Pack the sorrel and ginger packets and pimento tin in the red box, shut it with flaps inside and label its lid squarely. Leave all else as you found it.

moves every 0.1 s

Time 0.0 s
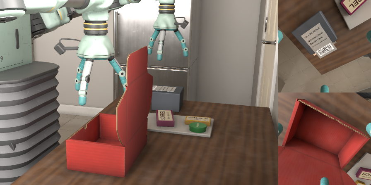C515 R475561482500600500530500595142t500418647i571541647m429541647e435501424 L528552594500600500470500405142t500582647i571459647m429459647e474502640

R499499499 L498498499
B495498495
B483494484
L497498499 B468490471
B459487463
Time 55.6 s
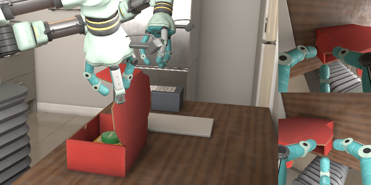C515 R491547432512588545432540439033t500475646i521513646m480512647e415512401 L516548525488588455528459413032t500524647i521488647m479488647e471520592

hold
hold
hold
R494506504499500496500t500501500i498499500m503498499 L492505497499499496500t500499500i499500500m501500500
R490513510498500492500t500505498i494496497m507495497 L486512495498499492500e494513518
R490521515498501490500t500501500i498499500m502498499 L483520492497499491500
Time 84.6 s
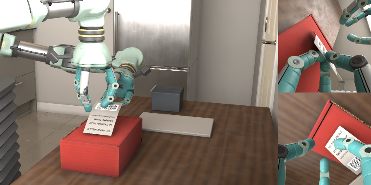C515 R475563464500600500526500597038t500473647i523513646m477513646e425511415 L483572492475534409491406467000t500509646i506498645m495498646e443560591

R505508521 L501520510
R505508521 L501517510
R504506519 L500513508
R503505516 L500511507
R501503511
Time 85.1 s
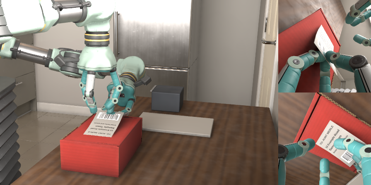C515 R477567472500600500526500597038t500473647i523513646m477513646e429512420 L484580496475534409491406467000t500509646i506498645m495498646e442563592

hold
R499500503
hold
hold
R500507505
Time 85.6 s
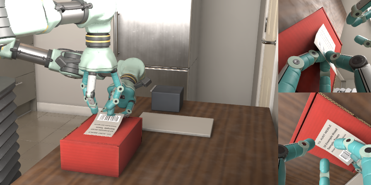C515 R478568473500600500526500597038t500473647i523513646m477513646e430513421 L484581496475534409491406467000t500509646i506498645m495498646e442564592

R501516509
R502529515
R503537517
R502536515
R501530510
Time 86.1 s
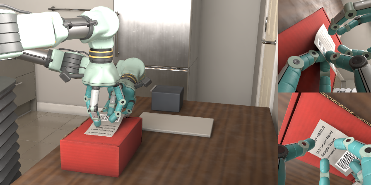C515 R479579478500600500526500597038t500473647i523513646m477513646e433519424 L484581496475534409491406467000t500509646i506498645m495498646e442563592

R499522505
R499516502
R498510500
hold
hold
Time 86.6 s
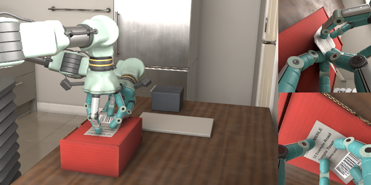C515 R479583479501600501526499597037t500473647i523513646m477513645e434523424 L484582496475535409491406467000t500509646i506497646m495497646e442564592

Ri500501501
Rm499501502
hold
Lt500489494i485508490m515509490
Rm498501502 Lt500496498i495503497m505503497
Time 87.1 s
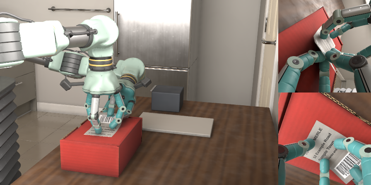C515 R479583479501600501526499597037t500473647i523513646m477513646e434523424 L484582496475535409491406467000t500510646i506497646m495497646e442563592

Lt500501500i501500500m499500500
R498505500m498501502 Lt500502500i502499500m498499500
Rm498501502 Lt500503499i503500499m497500499
Ri501501501 Lt500504499i503500499m497500499
Rm497501502 Lt500506500i507498499m491497499
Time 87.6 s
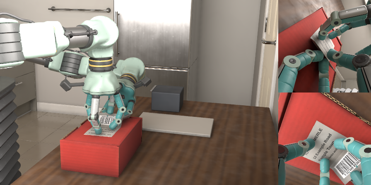C515 R479583479501600501526499597037t500473647i523513647m477513646e434523424 L484581496475534409491406467007t500514646i509494646m492494646e442563592

Lt500503501i507497500m490497500
Lt500502501i508497501m490497500
Rm497501502 Li505498502m496499501
L499500501i501500501m500500501
L500499505i499500500
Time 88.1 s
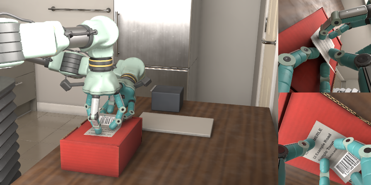C515 R479583479501600501526499597037t500473647i523513647m477513646e434523424 L484581496475534409491406467020t500517647i517491647m483491646e442563592

L501498511m502501500
Rm496501502 L503497518
Ri501502500 L505494525i499500500m501500500
Rm496502502 L507486534
R498504501 L510476542
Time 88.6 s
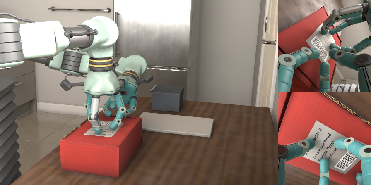C515 R479583479501600501526499597038t500473647i523514647m477513646e434523424 L486579504475534409491406467018t500517647i515491647m485492647e441562595

R499504505 L512467549
R501504510m495502503 L512463551500501500500
R503504518 L511464548
R505504524m495506503 L509469540
R506504528i501501501m494508503 L506478527
